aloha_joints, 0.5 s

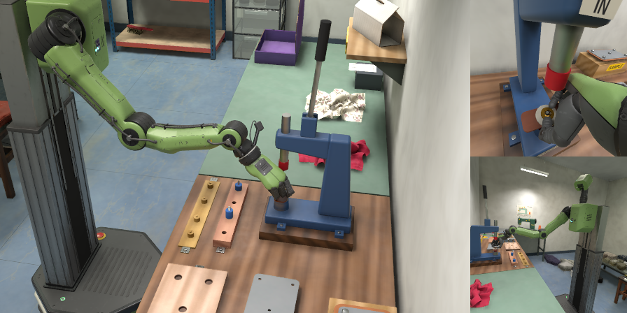R joints 41 9 61 -60 46, 733 -249 113, 27 30 -92, 75 -66 0, 9, tips 17 29 107, 18 63 108, 6 43 68, -10 42 60. Torso joints 744. Base. Camera 839 -1522 1053, -16 83 -54, 98 19 0
[0.714, 0.158, 1.070, -1.045, 0.800, 0.10, 0.017, 0.029, 0.107, 0.018, 0.063, 0.108, 0.006, 0.043, 0.068, -0.010, 0.042, 0.060, 0.744, 0.000, 0.000, 0.000]

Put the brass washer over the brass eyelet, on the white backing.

[0.698, 0.160, 1.112, -1.058, 0.857, 0.19, 0.016, 0.022, 0.107, 0.017, 0.071, 0.108, 0.006, 0.043, 0.069, -0.010, 0.041, 0.061, 0.744, 0.000, 0.000, 0.000]
